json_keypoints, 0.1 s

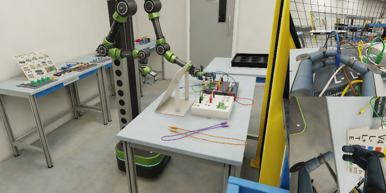R 258 -223 960, 55 0 -84, 84 0 55, 19, tips 0 -18 129, 12 18 131, -12 17 131. L 659 47 958, 97 -25 -3, -25 -97 -6, 4, tips 0 11 127, 12 -10 130, -12 -11 130. Base. Camera 978 -1717 1505, -44 82 -36, 89 45 -7
{"right": {"points": [192.0, -222.4, 1060.1, 241.2, -222.6, 949.0, 273.9, -222.6, 970.2], "thumb": [0.0, -18.5, 129.2], "index": [11.5, 17.9, 131.1], "middle": [-11.5, 17.3, 131.0]}, "left": {"points": [543.2, 77.1, 962.5, 656.3, 35.4, 957.7, 662.4, 58.6, 959.1], "thumb": [0.0, 10.7, 127.3], "index": [11.5, -9.9, 129.9], "middle": [-11.5, -11.0, 130.2]}, "base": [0.0, 0.0, 0.000]}

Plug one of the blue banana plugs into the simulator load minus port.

{"right": {"points": [192.0, -222.4, 1060.1, 241.3, -222.6, 949.0, 273.9, -222.6, 970.2], "thumb": [0.0, -19.3, 128.8], "index": [11.5, 18.0, 131.2], "middle": [-11.5, 17.2, 131.1]}, "left": {"points": [542.6, 76.9, 954.5, 656.2, 37.2, 951.4, 661.2, 56.6, 952.6], "thumb": [0.0, 3.5, 123.2], "index": [11.5, -3.8, 126.7], "middle": [-11.5, -3.1, 126.2]}, "base": [0.0, -0.1, 0.000]}
